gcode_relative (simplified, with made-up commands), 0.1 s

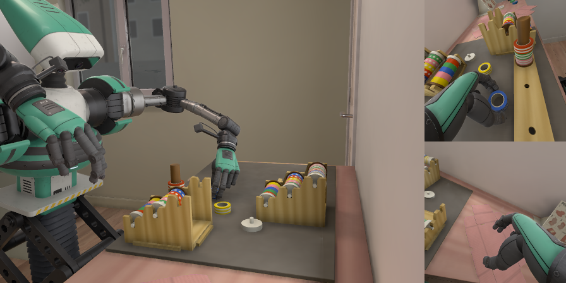R 411 -297 1090, 1 18 -98, 100 -7 0, 65, tips 15 7 124, 23 87 125, 6 87 125, -10 40 66, -22 39 59. L 421 233 877, -26 -17 -95, -55 84 0, 53, tips 15 -12 124, 23 -80 125, 7 -80 125, -10 -40 66, -22 -39 59. Base. Camera 878 -764 1260, -41 89 -20, 91 41 -4

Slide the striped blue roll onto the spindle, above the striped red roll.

T1 G91 G1 X0.0 Y0.0 Z0.0 A0.0 B0.0 C0.0 S64.8
T2 G91 G1 X-0.2 Y0.0 Z-0.5 A0.0 B0.0 C0.0 S44.6
T2 M100 (thumb) 0.0 -1.2 0.0
T2 M100 (index) 0.0 1.5 0.0
T2 M100 (middle) 0.1 1.1 0.0
